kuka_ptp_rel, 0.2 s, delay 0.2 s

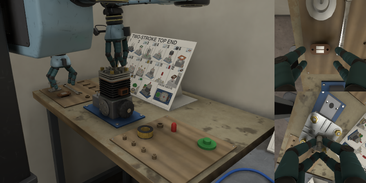R joints 87 11 -93 101 -95 91 -107, 376 28 207, 2 -8 -100, 95 31 0, 8, tips 18 -13 131, 19 10 131, -19 4 131, -19 -7 131. L joints 90 80 -124 115 -106 59 28, 359 359 63, 0 0 -100, 98 -21 0, 64, tips 18 40 131, 19 -40 131, -19 -40 131, -19 40 131. Torso joints 841. Base. Camera -278 -561 412, 74 57 -34, 61 -79 0

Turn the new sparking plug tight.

R: PTP_REL {A1 -1.11, A2 0.10, A3 0.96, A4 -0.08, A5 0.92, A6 -0.15, A7 24.61}
R: GRIP(0.0)
L: PTP_REL {A1 -0.02, A2 -0.12, A3 0.00, A4 -0.18, A5 0.12, A6 -0.05, A7 -0.09}
L: GRIP(64.1)
